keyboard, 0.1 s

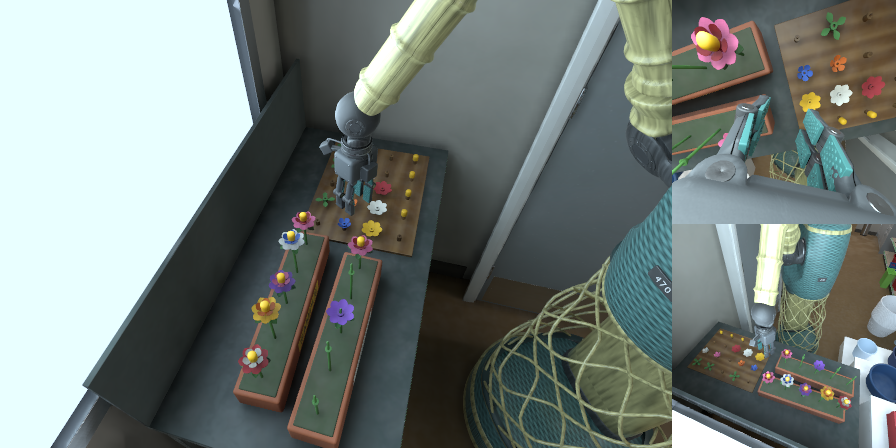R 31 699 646, -1 100 -1, 72 1 69, 46. Base. Camera 912, -1 78 63, 100 2 0

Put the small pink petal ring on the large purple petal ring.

> d3 f7 w24
